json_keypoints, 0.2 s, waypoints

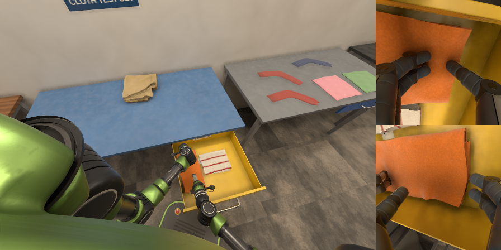R 295 49 736, 35 24 -91, -76 -50 -42, 85, tips 0 -52 146, 12 50 147, -12 50 147. L 465 190 682, 11 10 -99, 79 59 15, 20, tips 0 19 145, 12 -18 146, -12 -18 146. Base. Head 20 55. Camera 99 24 1633, 54 20 -82, 34 -94 0
{"right": {"points": [253.5, 20.9, 844.8, 335.1, 75.7, 758.2, 255.9, 23.1, 713.8], "thumb": [0.0, -51.7, 145.8], "index": [11.5, 50.3, 146.8], "middle": [-11.5, 50.3, 146.7]}, "left": {"points": [452.2, 178.1, 800.6, 481.0, 201.9, 684.8, 449.4, 178.1, 679.0], "thumb": [0.0, 19.0, 145.5], "index": [11.5, -18.3, 146.4], "middle": [-11.5, -18.0, 146.4]}, "base": [0.0, 0.0, 0.000], "head": [0.349, 0.959]}

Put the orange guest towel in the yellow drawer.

{"right": {"points": [252.6, 12.4, 900.8, 335.2, 67.5, 815.2, 255.8, 14.9, 769.8], "thumb": [0.0, -52.0, 145.8], "index": [11.5, 50.7, 146.8], "middle": [-11.5, 50.7, 146.7]}, "left": {"points": [452.4, 178.3, 799.2, 480.8, 202.5, 683.3, 448.7, 178.0, 677.5], "thumb": [0.0, 19.1, 145.5], "index": [11.5, -18.9, 146.6], "middle": [-11.5, -18.2, 145.9]}, "base": [-0.1, -0.1, 0.000]}
